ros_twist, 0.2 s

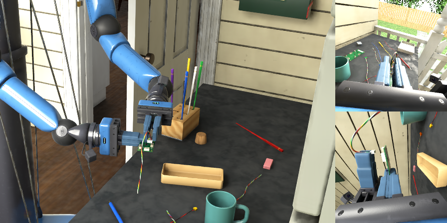R 503 -136 155, 94 33 0, 0 0 -100, 0. L 536 -172 200, 34 -93 -17, -94 -34 0, 13. Base. Camera 1034 -1180 799, -37 82 -43, 90 43 5

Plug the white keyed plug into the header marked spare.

right_twist: {linear: {x: 0.000, y: 0.000, z: 0.000}, angular: {x: 0.00, y: 0.00, z: 0.00}}
right_gripper: {position: 0.000}
left_twist: {linear: {x: -0.037, y: -0.011, z: -0.026}, angular: {x: -0.13, y: -0.06, z: 0.00}}
left_gripper: {position: 0.003}
cmd_vel: {linear: {x: 0.000, y: 0.000}, angular: {z: 0.00}}
